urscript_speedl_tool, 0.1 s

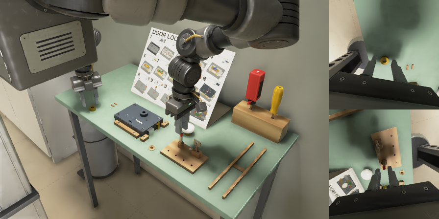R 53 564 702, -1 100 1, -68 0 -73, 21. L -311 623 948, 0 100 0, 89 0 46, 41. Base. Camera 659, 0 57 82, 100 0 0

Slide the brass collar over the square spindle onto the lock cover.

speedl(in_tool([0.000, -0.001, 0.072, 0.00, 0.00, -0.04]), a=5) # right
rq_move(206) # right
speedl(in_tool([0.000, 0.000, 0.000, 0.00, 0.00, 0.00]), a=5) # left
rq_move(159) # left
set_base([0.000, 0.000, 0.00])
